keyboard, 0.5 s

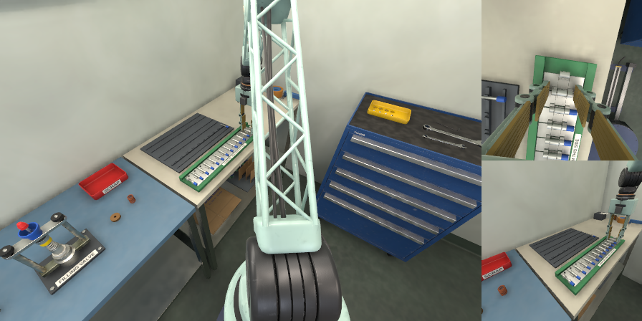R 41 680 969, 0 100 0, 82 0 -57, 51. Camera 726, 0 70 72, 100 0 0

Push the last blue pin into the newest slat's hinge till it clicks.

> a25 r26 w7 e21 x25
